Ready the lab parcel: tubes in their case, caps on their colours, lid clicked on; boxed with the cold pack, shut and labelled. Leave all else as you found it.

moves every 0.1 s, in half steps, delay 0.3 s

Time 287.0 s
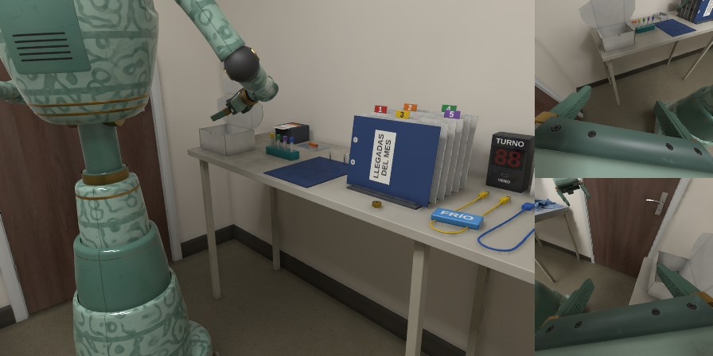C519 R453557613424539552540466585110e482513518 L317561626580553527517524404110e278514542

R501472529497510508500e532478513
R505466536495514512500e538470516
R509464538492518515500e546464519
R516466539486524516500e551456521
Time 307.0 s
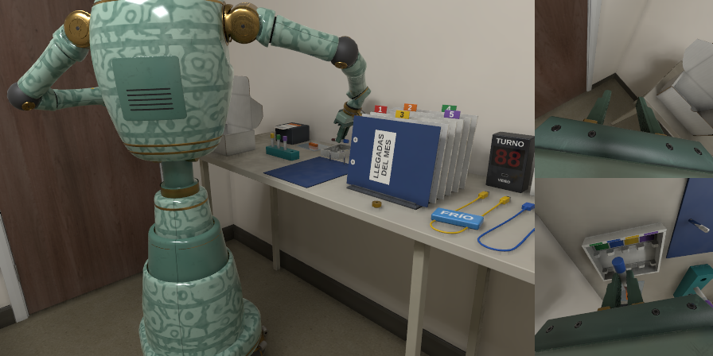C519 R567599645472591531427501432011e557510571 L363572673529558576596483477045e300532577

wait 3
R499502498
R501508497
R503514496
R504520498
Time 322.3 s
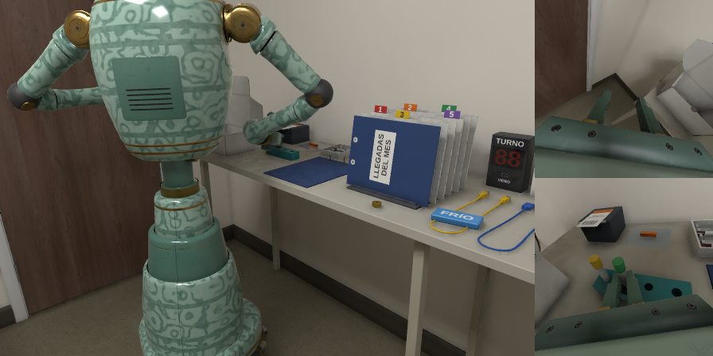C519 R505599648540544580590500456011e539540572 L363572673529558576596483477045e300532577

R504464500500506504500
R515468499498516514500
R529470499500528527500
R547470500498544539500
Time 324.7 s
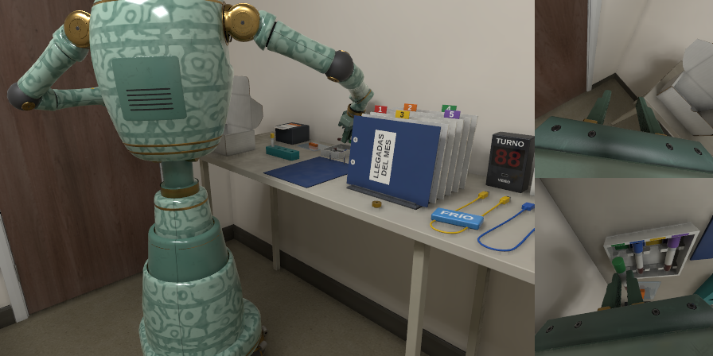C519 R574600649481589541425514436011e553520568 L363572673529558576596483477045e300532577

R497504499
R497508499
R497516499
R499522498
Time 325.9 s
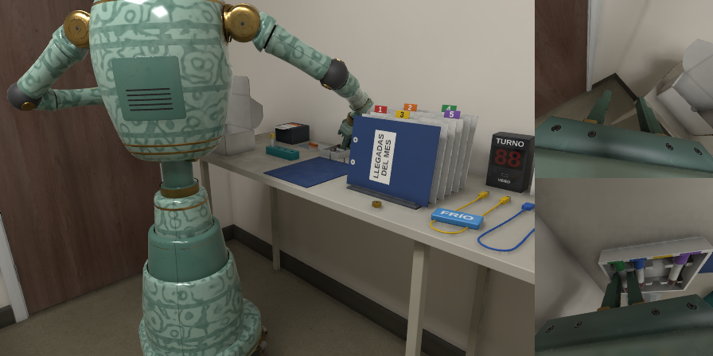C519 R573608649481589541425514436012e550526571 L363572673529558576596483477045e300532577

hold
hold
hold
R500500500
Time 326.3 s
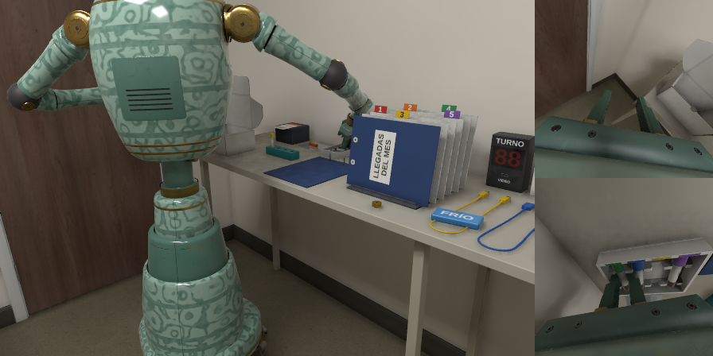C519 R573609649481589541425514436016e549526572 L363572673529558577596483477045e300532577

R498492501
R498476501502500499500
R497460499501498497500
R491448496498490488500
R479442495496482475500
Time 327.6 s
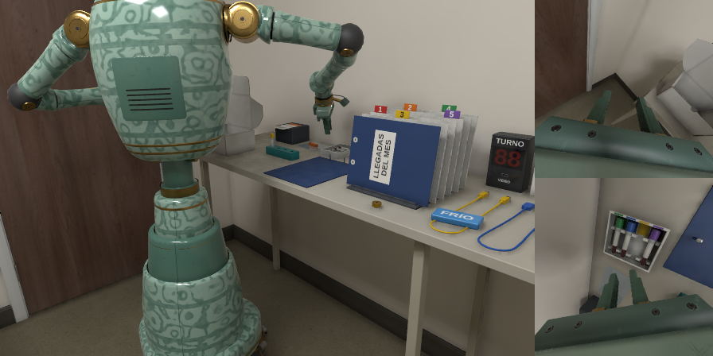C519 R556588645516592535469538413021e560501564 L363572673528558577596483477045e300532577

R387496500503446437500
R383506500503444437500
R381516506503442440500
R384526511500442444500
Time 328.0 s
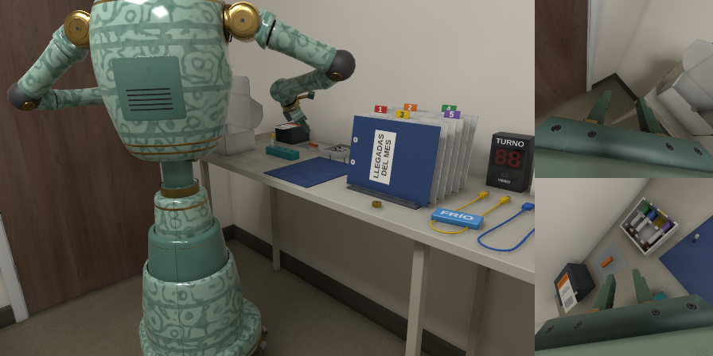C519 R531583643546574550531540413030e554519564 L363572673528558576596483477045e300532577

R398534517499448451500
R414538518498452458500
R439532516497464468500
R464524512496478479500
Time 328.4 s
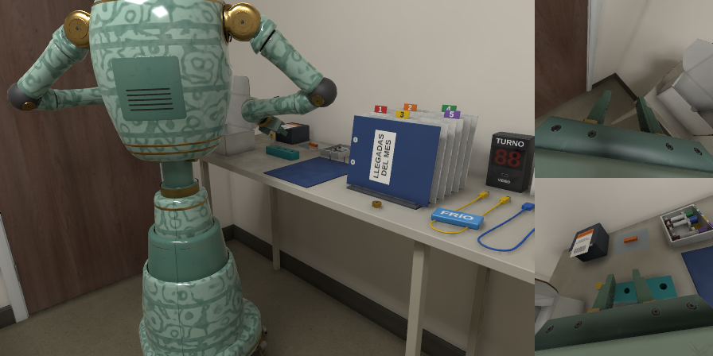C519 R507586644548552571575518436030e541539565 L363572673528558576596483477045e300532577

R486512507498488492500
R496506502
R500500500500500500500
R500500500
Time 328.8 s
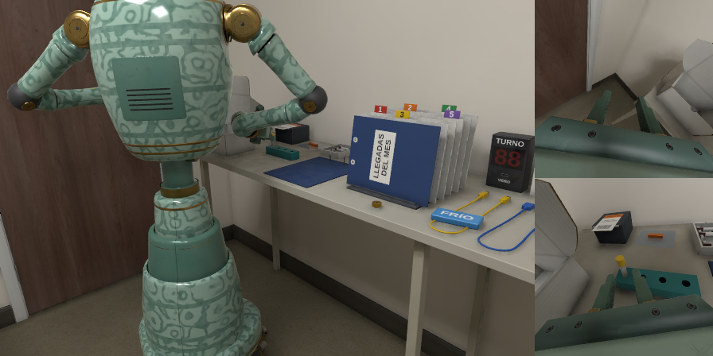C519 R495592647541544580589500455030e534545571 L363572673529558576596483477045e300532577

hold
hold
R503504505
R506510512
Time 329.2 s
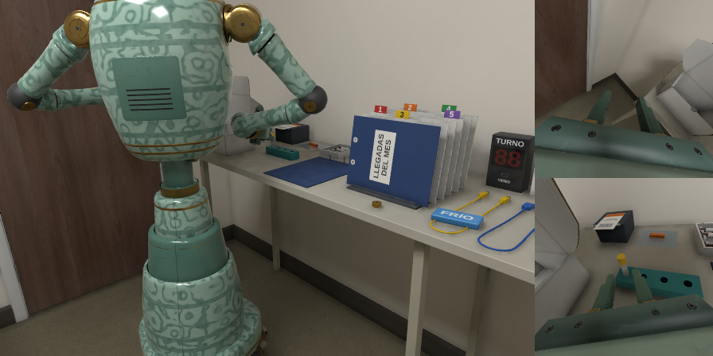C519 R495593647540544580590500455030e534545571 L363572673529558576596483477045e300532577

R511518521
R517524527
R517524527
R515520524
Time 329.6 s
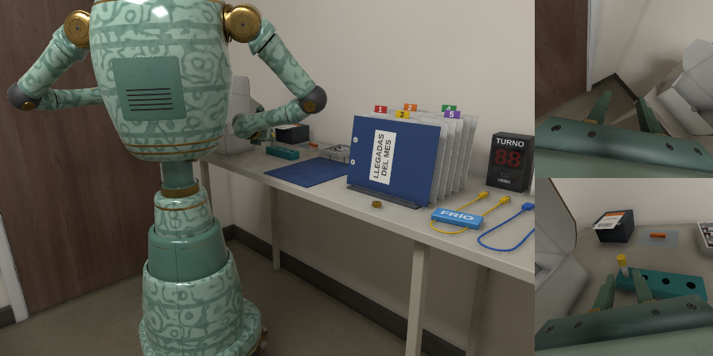C519 R496594649540544581589500455030e534545572 L363572673529558576596483477045e300532577

R509514518
R505506509498500501470
R501502502
hold
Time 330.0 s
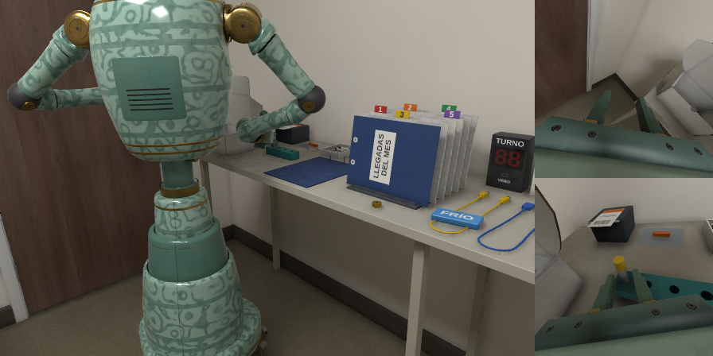C519 R499599655540543581590500455030e533545575 L363572673529558576596483477045e300532577

R500500500
hold
hold
R500492500
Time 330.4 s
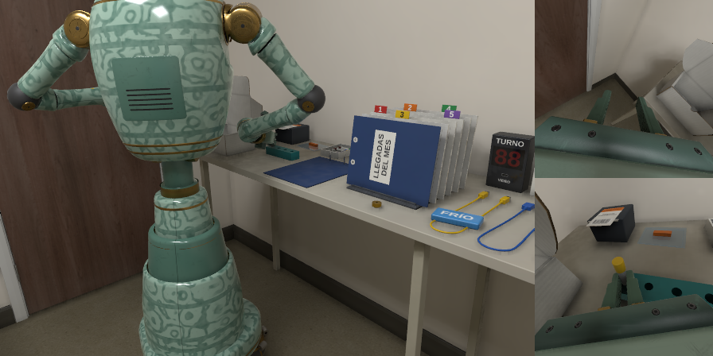C519 R499599656540544580590500455011e533545576 L363572673529558576596483477045e300532577

R500484500
R500470500
R500462500
R502460499501502502500
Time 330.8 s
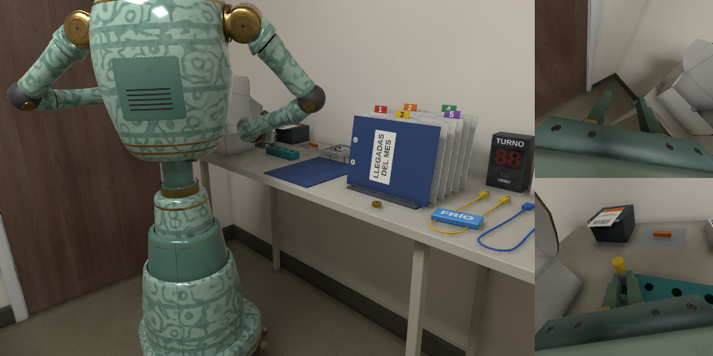C519 R499599656540545580590500455011e533545576 L363572673529558576596483477045e300532577

R505466497501506506500e512490501
R513470495498518517500
R524472494496530531500
R539472489494544544500
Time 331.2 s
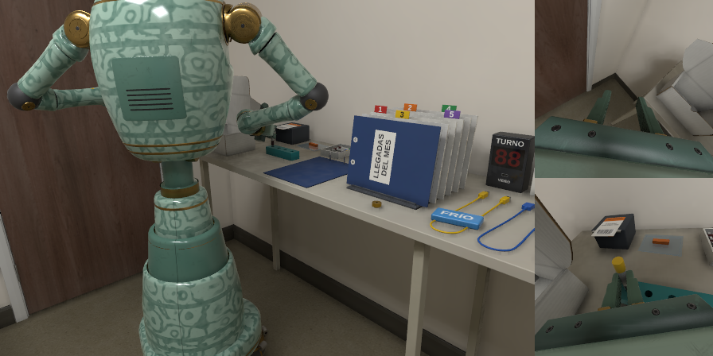C519 R499592656540545580589500455011e535543575 L363572673529558576596483477045e300532577

R557470484491554557500
R569474480489560565500
R577482478489560565500
R584490474488558563500
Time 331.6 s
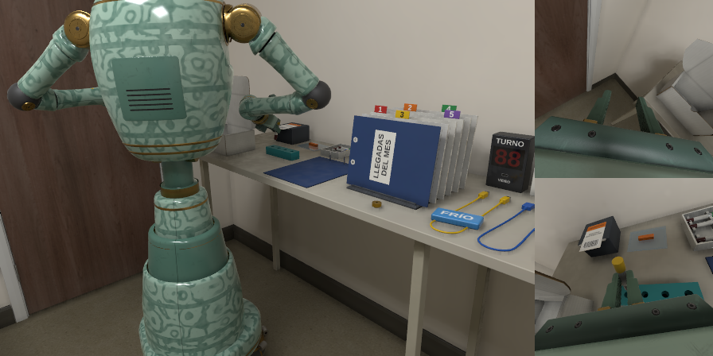C519 R506585654545559567572520433011e537542573 L363572673529558577596483477045e300532577

R588496474489556562500
R593504474489554562500
R592512477493550560500
R591520480495550559500
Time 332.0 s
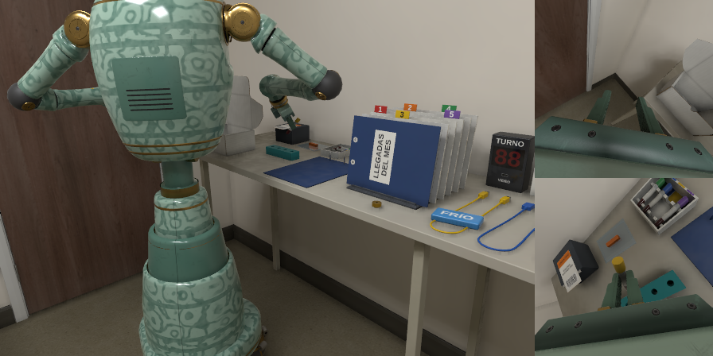C519 R523582649534584542523537410011e545534567 L363572673529558576596483477045e300532577

R587526482496548556500
R584536483499548555500
R580546485499550555500
R568552487499548550500
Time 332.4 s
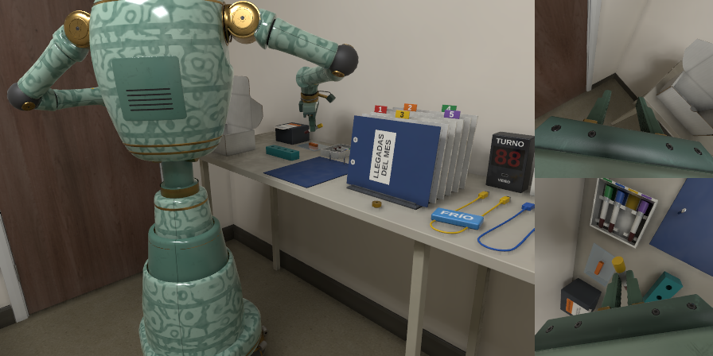C519 R541585645510595530478531408011e555515561 L363572673529558576596483477045e300532577

R554552490499544546500
R534540491499532532500
R518528495499522521500
R508514498500510509500
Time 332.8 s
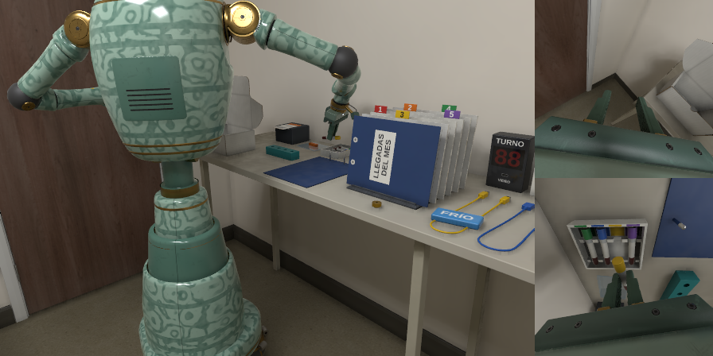C519 R559596642480593530434510425011e555517559 L363572673529558576596483477045e300532577

hold
hold
hold
hold
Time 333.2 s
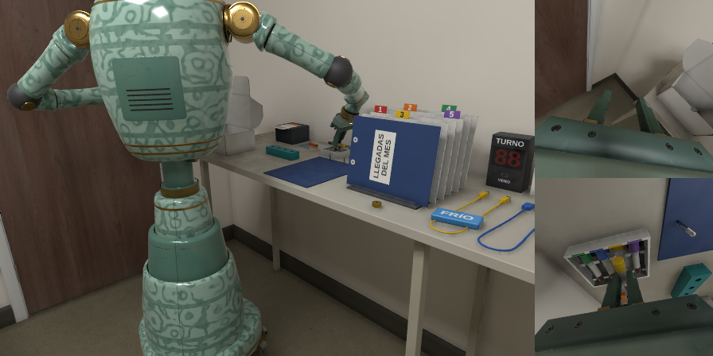C519 R563601641471590533424500435011e552524562 L363572673529558576596483477045e300532577

R501504497500502500500
R503510496
R503518496
R501526497
R501528497499502498500
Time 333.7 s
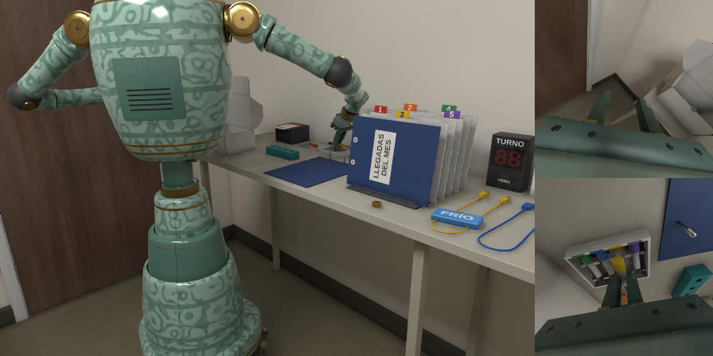C519 R563602640471590533424500435011e551524562 L363572673529558576596483477045e300532577

R502526499
R500518500
R500510500500500500510
R500504500500500500506
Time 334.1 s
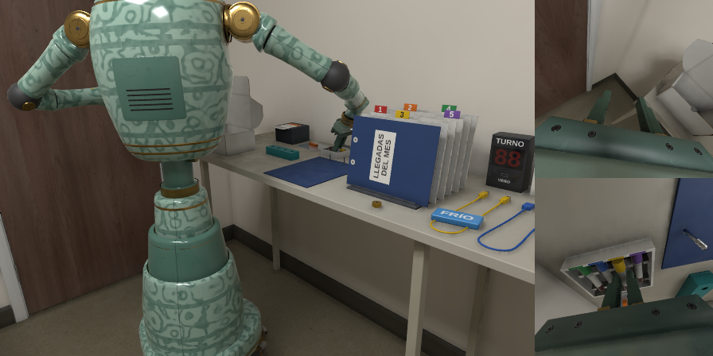C519 R564607640472590533423500436011e550527563 L363572673529558576596483477045e300532577

hold
hold
hold
hold
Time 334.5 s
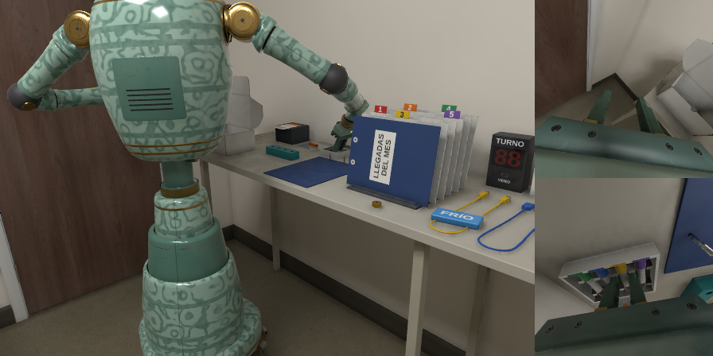C519 R564609640472590533423500436017e548529564 L363572673529558576596483477045e300532577

R499494498
R499486498
R500474500
R497462504
R493452513
R485448524499502503500
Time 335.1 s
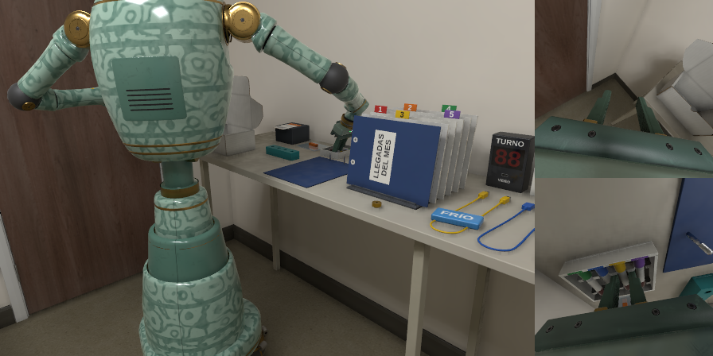C519 R564608640472590533423500436017e549528563 L363572673529558576596483477045e300532577

R474452541499504503500
R464458557500504500518
R456468571500504500500
R450480578500506500500
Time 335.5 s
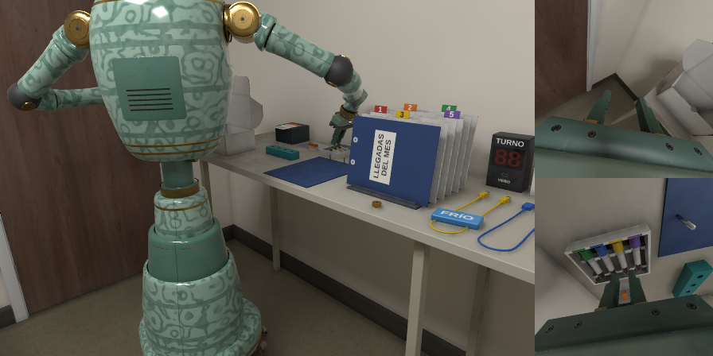C519 R562599643472590533423499437017e552522562 L363572673529558577596483477045e300532577

R449496579500508500500
R449506579500508500500
R455514569500508500500
R460520557502506499500
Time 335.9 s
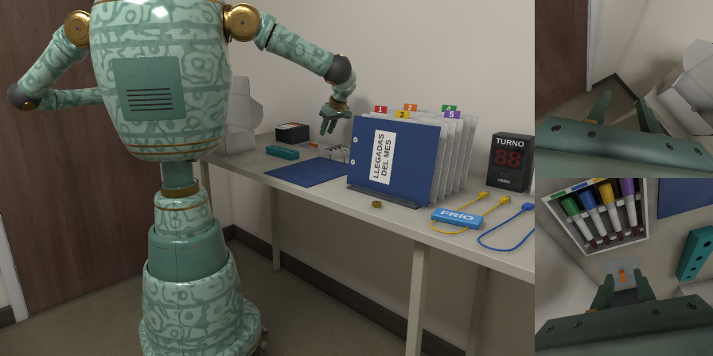C519 R555592655473590534421499439035e552523570 L363572673528558577596483477045e300532577

R471518540502504499500
R483514524502504499500
R492506511
hold
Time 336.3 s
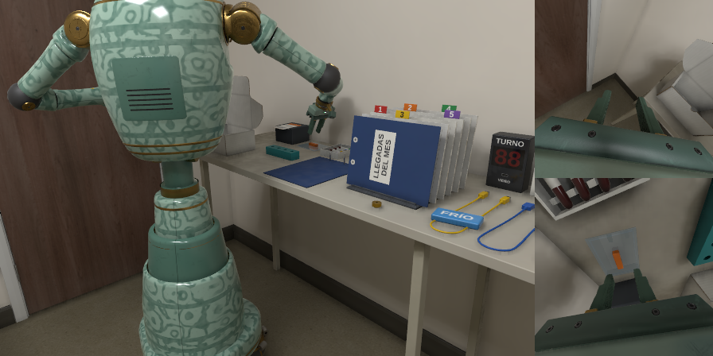C519 R543595672475590536417499444035e545530582 L363572673528558576596483477045e300532577

hold
hold
hold
R503508501
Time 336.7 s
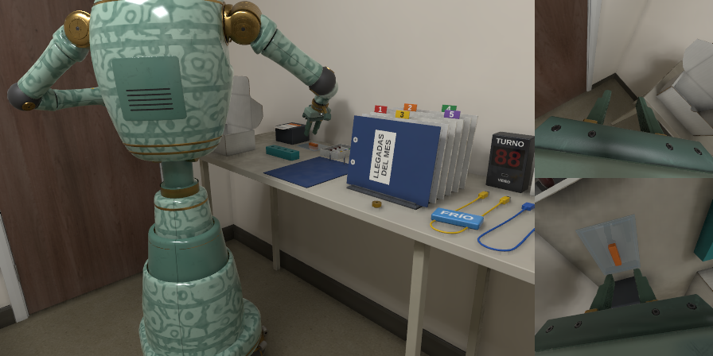C519 R540596676476590537416500445035e543532585 L363572673529558576596483477045e300532577

R507518501
R508532503
R511540503500502500500
R508542503
R507536501
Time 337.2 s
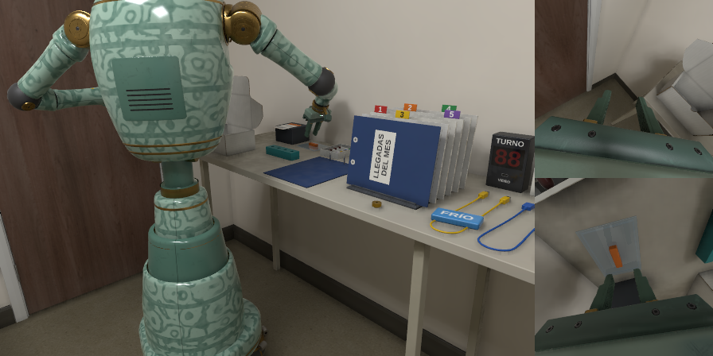C519 R541599676476590536416500445035e542533586 L363572673529558576596483477045e300532577

R503524501500500500500
R500512500500500500465
R500504500
hold
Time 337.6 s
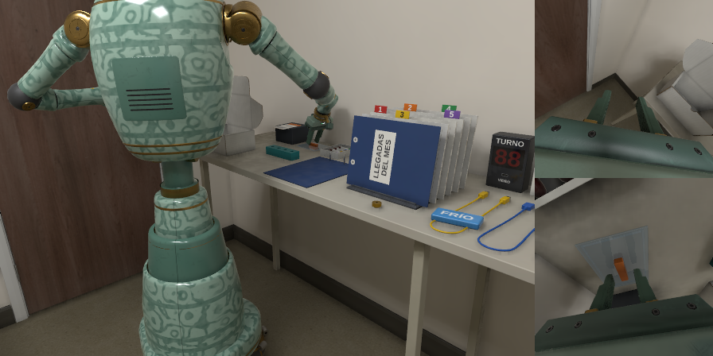C519 R543607676476590537416500446035e538536589 L363572673529558576596483477045e300532577

hold
hold
hold
R501496497500502500500
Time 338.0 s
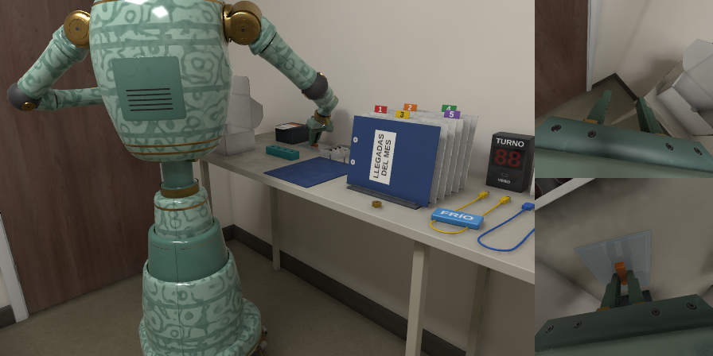C519 R543608676476590537416500446013e537536590 L363572673529558576596483477045e300532577

R501486497500506500500
R506470495500518500500
R510460488500530500500
R518452477500544500500
R525450469500556500500e535476441
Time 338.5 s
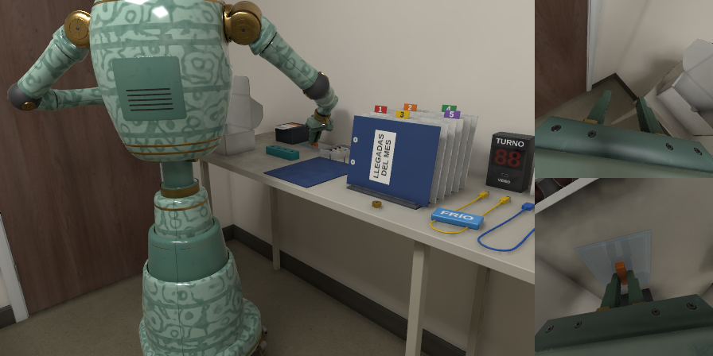C519 R543607676477590537414500449013e538536589 L363572673529558576596483477045e300532577

R533452456498564501500e535470437
R541456445498568501500e535464437
R549466434500570500500
R552478428500572500500
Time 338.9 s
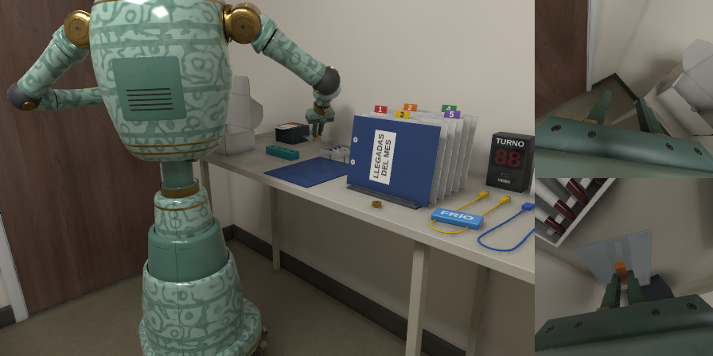C519 R548597671492590543402500482013e545531578 L363572673529558576596483477045e300532577

R553496425500574500500
R551512428500570500500e499498460
R543524439499564498500
R533528451499556498500
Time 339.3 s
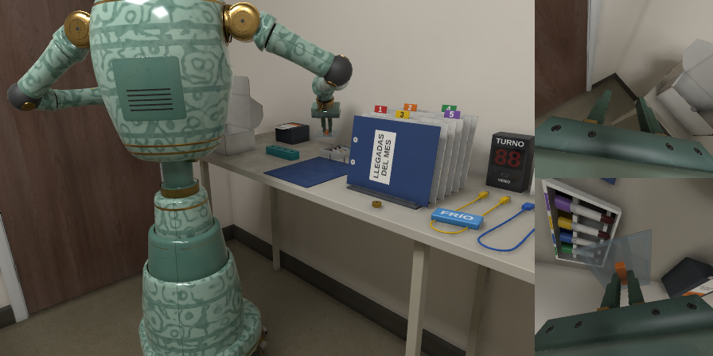C519 R559590656514590541406500534013e552523565 L363572673529558577596483477045e300532577

R522526468499542498500
R513518482500528500500
R504510491
R501502497500504500500
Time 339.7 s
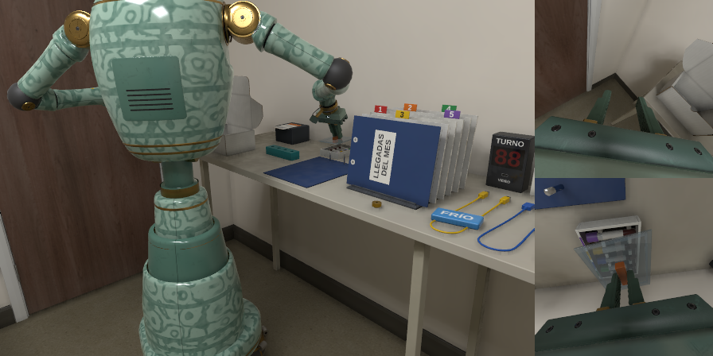C519 R566594645530590532427500568013e551525558 L363572673529558576596483477045e300532577

hold
R500500500
hold
hold
hold
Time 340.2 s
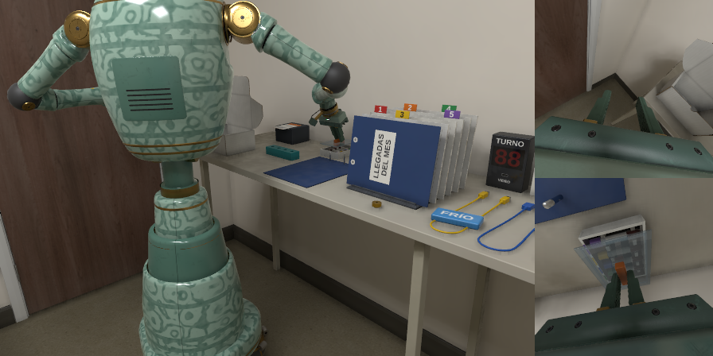C519 R568597643534590528436500577013e549528558 L363572673529558576596483477045e300532577

R500502500
R499506498
R499510498
R499514498
R500516500
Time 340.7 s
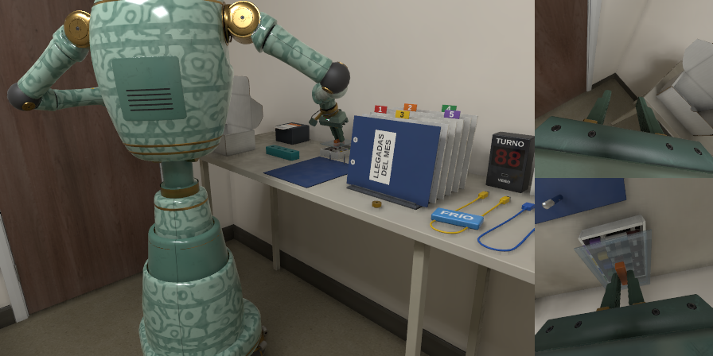C519 R568597643533590528436500577013e549528558 L363572673529558576596483477045e300532577

R500516500
R501516497
R501514497
R500512500
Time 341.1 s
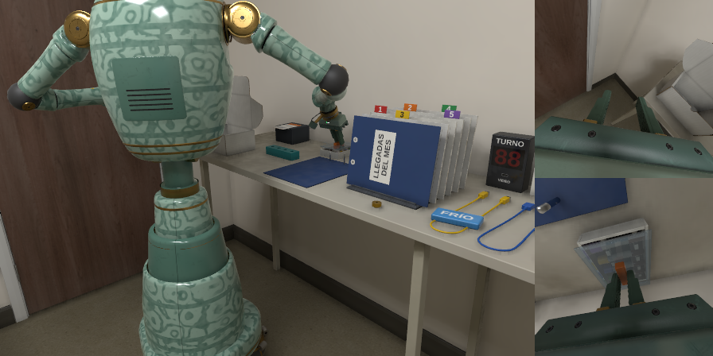C519 R568600643533590528436500577013e548529558 L363572673529558576596483477045e300532577

R499516498
R499520498
R499524498
R501526497
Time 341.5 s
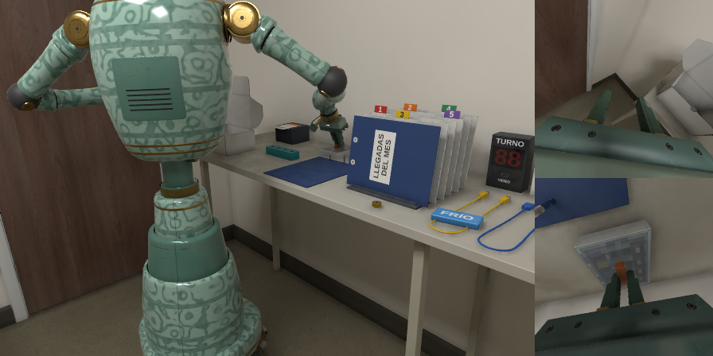C519 R568602643533590529436499577013e547531558 L363572673529558577596483477045e300532577

hold
hold
R499520498
R499514498
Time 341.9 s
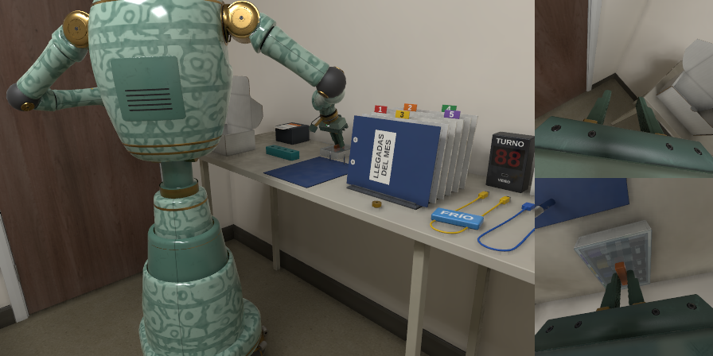C519 R568603643534589529436500577013e547531559 L363572672529558577596483477045e300532577

R499498498
R499478498
R500452500
R498438501
R498448501
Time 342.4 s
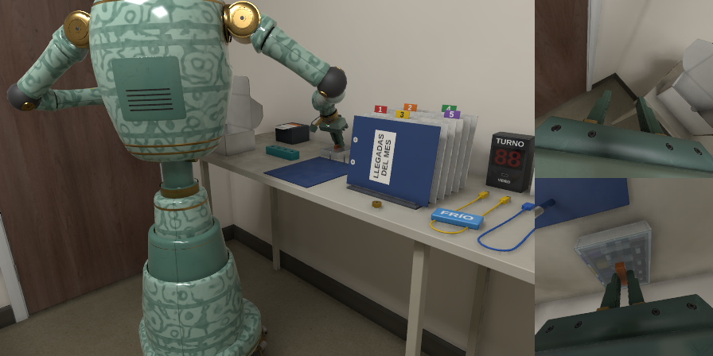C519 R568603643534590529436500577013e547531558 L363572673529558576596483477045e300532577

R500464500
R500480500
hold
hold
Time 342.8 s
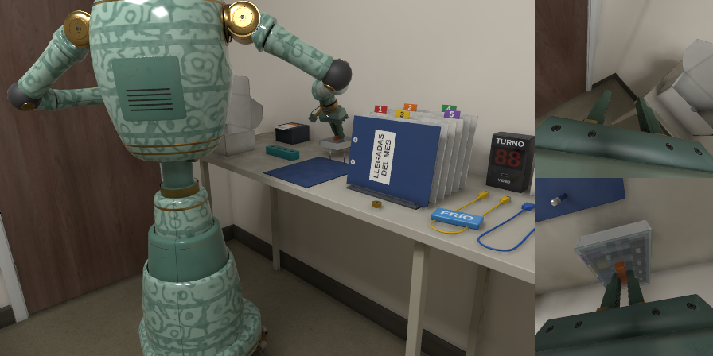C519 R568593643533590528436500577013e550525557 L363572673529558577596483477045e300532577

hold
R487496493501490502500
R470492486500480504500
R444488475500466509500
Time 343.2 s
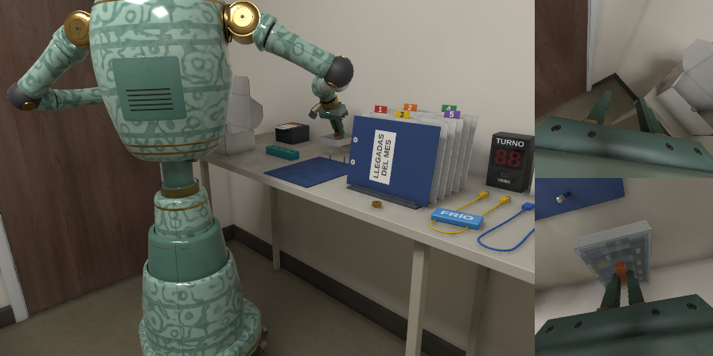C519 R568590642533590528436500577013e551523557 L363572673529558576596483477045e300532577

R418484468498452514500
R395480467498442517500
R381476472496438518500
R374474480495440516500
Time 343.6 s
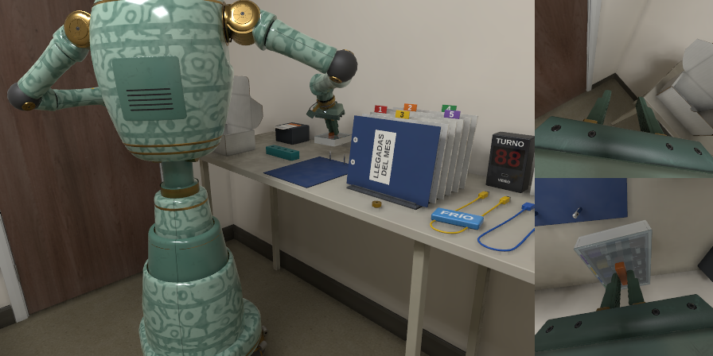C519 R559589639523591533423496563013e553519552 L363572673529558576596483477045e300532577

R373472490494444514500
R373472499493448513500
R376474504492452511500e514484562
R384476511493458508500e496536552
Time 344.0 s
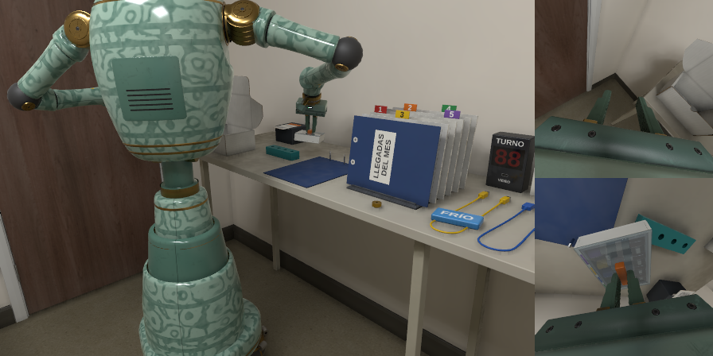C519 R534583633497594535404488525013e556510548 L363572673529558577596483477045e300532577

R388476515497460506500e478572548
R384476524498462505500e465592559
R386478532499464503500e453592574
R383480540500468500500e442588589
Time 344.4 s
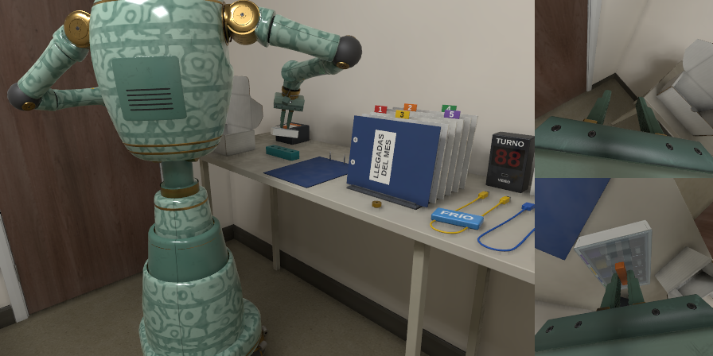C519 R508578634480594526402482492013e557509558 L363572673528558576596483477045e300532577

R387482548504470498500e433576596
R393484554508472498500
R396486561511474499500
R402490571512478498500
